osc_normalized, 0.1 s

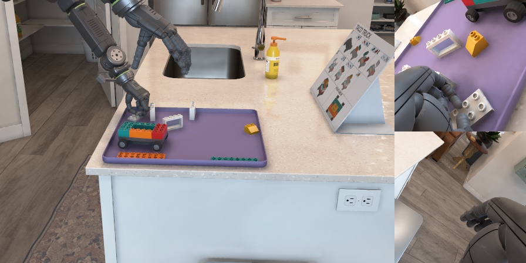R 576 -82 339, 0 0 -100, 100 0 0, 81, tips 13 -10 103, 18 89 104, 3 90 105, -11 90 102, -24 88 86. L 370 466 9, 0 0 -100, -95 32 0, 3, tips 15 -29 88, 15 -51 91, 6 -37 56, -8 -35 50, -18 -34 45. Base. Camera 779 -954 588, -14 91 -40, 99 15 1

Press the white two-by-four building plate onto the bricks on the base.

[0.000, 0.000, 0.000, 0.000, 0.000, 0.000, -1.00, 0.000, 0.000, 0.000, 0.000, 0.000, 0.000, 0.000, 0.000, 0.000, 0.000, 0.000, 0.000, 0.000, 0.000, 0.000, -0.005, -0.001, 0.009, 0.000, 0.000, 0.000, 0.94, 0.000, 0.000, 0.000, 0.000, 0.000, 0.000, 0.000, 0.000, 0.000, 0.000, 0.001, 0.007, 0.000, 0.000, 0.000, 0.000, 0.000, 0.000]
